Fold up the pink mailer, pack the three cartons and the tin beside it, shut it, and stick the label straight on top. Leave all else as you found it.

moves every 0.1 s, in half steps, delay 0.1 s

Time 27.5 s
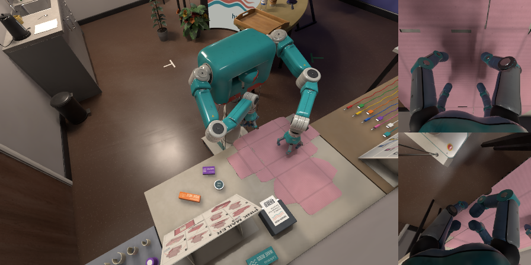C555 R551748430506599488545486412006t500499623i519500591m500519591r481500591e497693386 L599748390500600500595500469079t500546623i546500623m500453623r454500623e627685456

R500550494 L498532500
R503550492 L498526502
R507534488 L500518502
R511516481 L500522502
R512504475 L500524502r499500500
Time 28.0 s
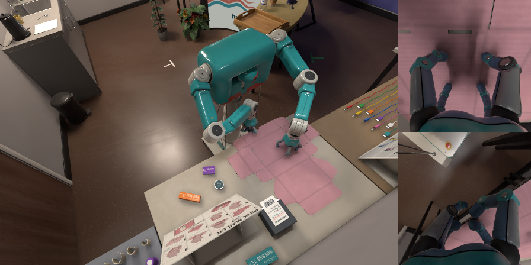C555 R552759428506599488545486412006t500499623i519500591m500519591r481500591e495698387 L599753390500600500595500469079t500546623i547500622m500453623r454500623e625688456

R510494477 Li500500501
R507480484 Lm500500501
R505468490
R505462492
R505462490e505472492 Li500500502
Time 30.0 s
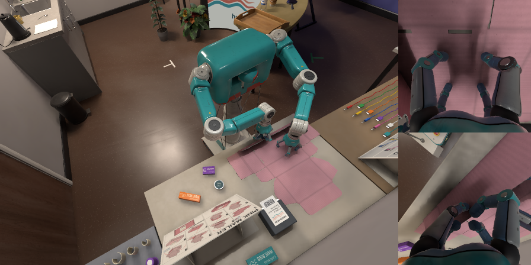C555 R565742402506599488545487412003t500503622i519500591m500519591r481500591e495684383 L599753390499600501595501469079t500546623i546500624m500454624r453500624e624688456

R510516477
R507512484t500503498 Li502500501
R502506494
R493492512t500503498e498492498
R484478531e494486496 L500522504
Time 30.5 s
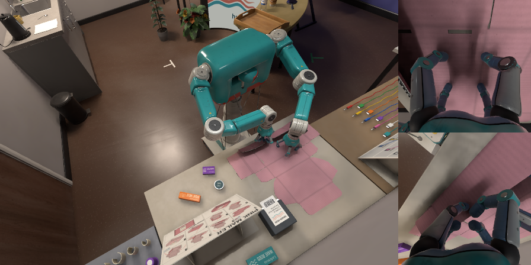C555 R566744400506599488545486412003t500503622i519500591m500519591r481500591e495685383 L599753390500600501595501469079t500546623i546500623m500453623r453500623e624688456

R474478548t500501499e494492498 L497504508r498500500
R470486558e496500500 L495478514i503500501
R469500562 L488436527m500499500
R466508562500494500500t500499501 L481400543i500500499r501500499
R445496544498466504500t500497502 L469398566m500501499r502500500e557456516
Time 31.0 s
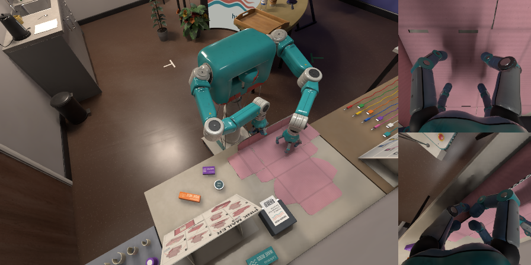C555 R559741414506599487546486412002t500504620i519500591m500519591r481500591e494684383 L597744394500600500595500469080t500546623i549500624m500453624r451500623e629686457

R426482521495436508500t500496502 L460412581i498500499
R420482500496420502500t500497502 L463442576498500498500
R421490488498416496500 L469470562492500495500
R423494482506416498500e384458502 L472486554490500495500
R429494481512416503500e391452510 L472490554490500495500
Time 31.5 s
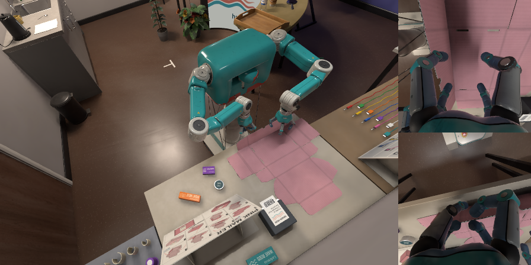C555 R539739416513599491589484458006t500500623i519500591m500519591r481500591e477678380 L588728412502600495595496469079t500546623i547500623m500454623r453500623e641678462

R443500482513416493500 L474502550486500493500
R457510485510418479500 L472516548481500489500
R463514485504420470500 L473522546477500488500
R467512488496424468500 L475520544477500488500
R478506494496452478500 L484512529486500493500
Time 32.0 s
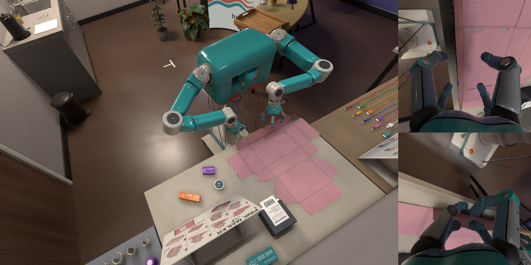C555 R526740412526596513591471530006t500500623i519500591m500519591r481500591e447670387 L582731424511597478594483471079t500546623i547500623m500454623r453500623e643679463

hold
R500498500
hold
L498498502t500496500i496500500m500504500r504500500
L498512504498500500500t500495500i495500500m500505500r505500500
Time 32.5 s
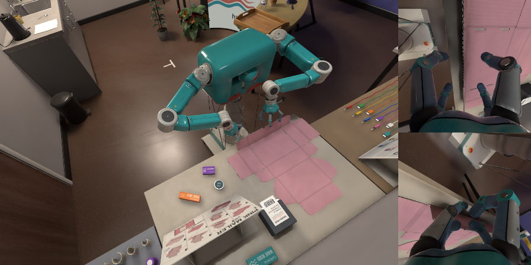C555 R525741412531594516584466542006t500500623i519500591m500519591r481500591e441668390 L580732427513596474594480472079t500546623i547500623m500454623r453500623e642680463

L498528504496500498500t500495500i495500500m500505500r505500500
L500532498t500495500i495500500m500505500r505500500
L503528492t500495500i495500500m500505500r505500500
L505524492t500495500i495500500m500505500r505500500
L504518494t500495500i495500500m500505500r505500500
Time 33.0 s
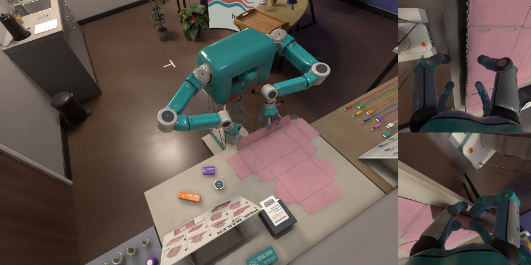C555 R525741412531594515584466542006t500500623i519500591m500519591r481500591e441668390 L580740426514595473594478472064t500539623i539500623m500461623r460500623e641684463

L502508496t500495500i495500500m500505500r505500500
L500502500t500495500i495500500m500505500r505500500
Lt500495500i495500500m500505500r505500500
Lt500495500i495500500m500505500r505500500
Lt500495500i495500500m500505500r505500500
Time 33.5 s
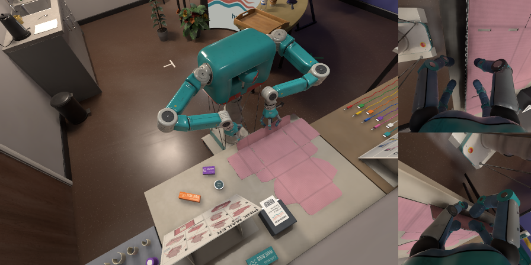C555 R525741412531594515584466542006t500500623i519500591m500519591r481500591e441668390 L581742425514595473594478472050t500531623i533500623m500468623r467500623e641685464

Lt500495500i495500500m500504500r505500500
Lt500495500i495500500m500505500r505500500
Lt500496500i495500500m500504500r505500500
Lt500496500i495500500m500504500r505500500
Lt500496500i495500500m500504500r505500500
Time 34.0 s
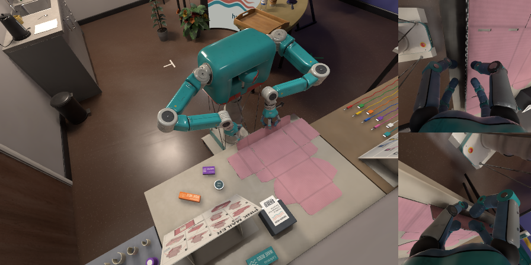C555 R525741412531594515584466542006t500500623i519500591m500519591r481500591e441668390 L581742425514595473594478472036t500524623i526500623m500474623r474500623e641685464

Lt500496500i495500500m500504500r506500500
Lt500496500i495500500m500504500r506500500
Lt500496500i495500500m500505500r506500500
Lt500496500i495500500m500505500r506500500
Lt500496500i495500500m500505500r506500500
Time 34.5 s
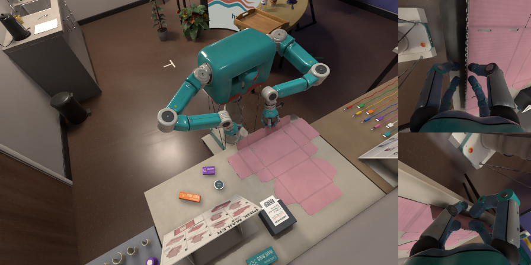C555 R525741412531594515584466542006t500500623i519500591m500519591r481500591e441668390 L581742425514595473594478472025t500518623i519500623m500480623r482500624e641685464

Lt500496500i494500500m500505500r506500500
Lt500495500i494500500m500505500r506500500
Lt500495500i494500499m500505500r506500499
L498500500t500495500i494500499m500505500r507500499
L500502498t500495500i494500500m500505500r506500499
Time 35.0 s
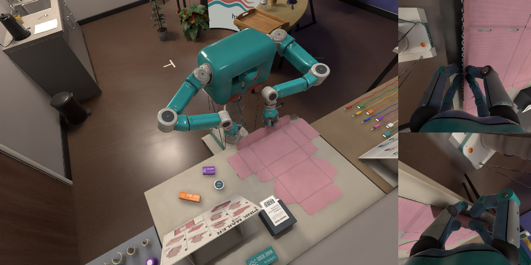C555 R525741412531594515584466542006t500500623i519500591m500519591r481500591e441668390 L581742425514595473594478472011t500511623i511500623m500486623r490500624e641685464

L500504500t500495500i499500500m500505500r501500500
L500504500t500499499i498500499m500502499r502500499
Lt500491495i485500491m500514492r515500491
Lt500483487i472500480m500526481r527500480
Lt500477482i466500471m500532473r534500471
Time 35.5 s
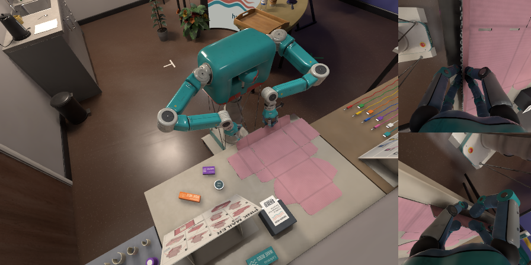C555 R525741412531594515584466542006t500500623i519500591m500519591r481500591e441668390 L581743425514595472594478472004t500508623i509500623m500490623r492500623e641686464

Lr534500470
Lt500479484i468500472r533500471
L500500502m500530475
hold
L500504502
R502498498 L502506500
R513506491 L504504494500500500500
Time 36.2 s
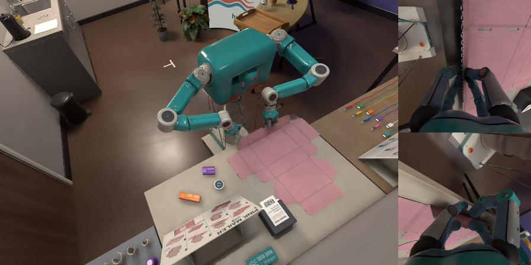C555 R525741412531594515584466542006t500500623i519500591m500519591r481500591e441668390 L581743424514595472594478472001t500506622i508500622m500492622r493500623e641686464

R524514480500498500500 L507502488
R524508470 L509502485512500505500
R519498461 L509500485523500510500
R512490451 L507500492518500507500
R506490442r498500502 L502504498
